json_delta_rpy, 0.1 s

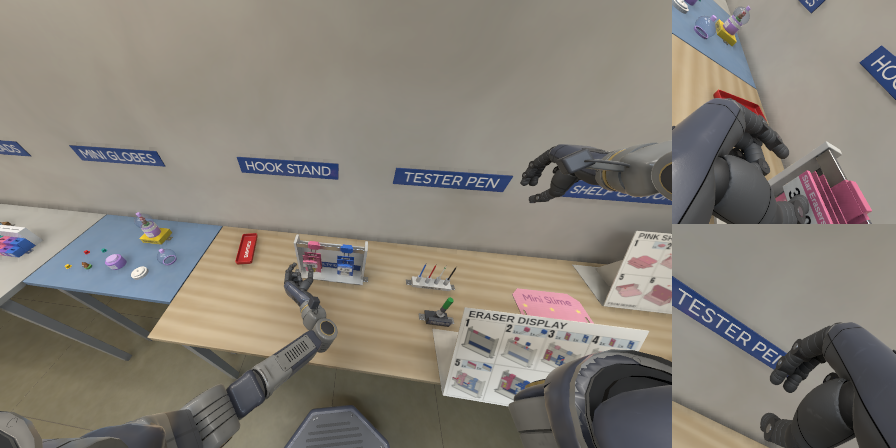R 446 -442 556, 33 -8 -94, 91 -23 34, 27, tips 16 26 124, 23 67 126, 7 67 125, -10 40 66, -21 39 59. L 554 75 176, 97 -23 -5, -23 -97 0, 23, tips 15 -21 124, 15 -74 125, 6 -43 75, -10 -40 66, -21 -39 60. Base. Camera 103 -7 831, 70 -6 -71, -8 -100 0

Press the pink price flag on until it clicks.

{"right": {"grip": 0.27}, "left": {"position": {"x": 0.3, "y": 0.2, "z": -0.2}, "grip": 0.29, "thumb": {"thumb_x": -0.7, "thumb_y": 1.2, "thumb_z": -0.5}}}
